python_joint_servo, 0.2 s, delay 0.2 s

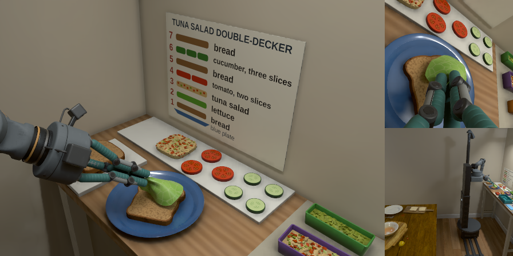R joints -91 45 71 122 79 -72 124, 468 264 81, 77 -28 -57, 53 -20 82, 6. Torso joints 904. Camera 153 -199 507, 62 62 -49, 71 -70 1
arm.servo_j([-1.596, 0.793, 1.231, 2.136, 1.376, -1.257, 2.160])
arm.gripper.move(0.006)
torso.move(0.904)

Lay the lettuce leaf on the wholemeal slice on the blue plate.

arm.servo_j([-1.606, 0.772, 1.342, 2.044, 1.397, -1.263, 2.185])
arm.gripper.move(0.007)
